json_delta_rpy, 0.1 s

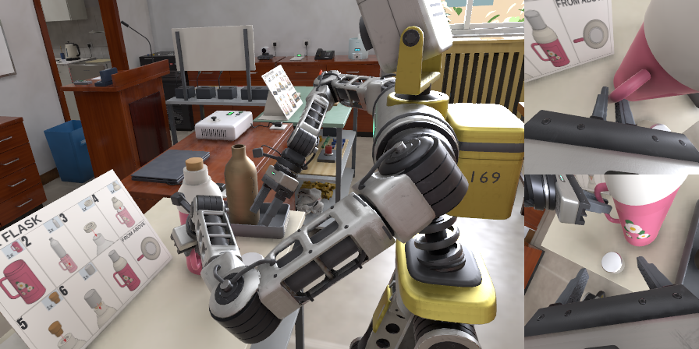R 374 -93 949, 45 42 -78, 52 -84 -15, 87. L 528 5 891, 46 -41 -79, -66 -75 0, 14. Base. Camera 126 748 1441, 25 -88 -40, -97 -25 -6

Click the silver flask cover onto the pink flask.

{"right": {"position": {"x": -4.8, "y": 6.4, "z": -18.1}, "rotation": {"roll": -1.7, "pitch": -0.3, "yaw": -1.2}}, "left": {"grip": 0.00}}
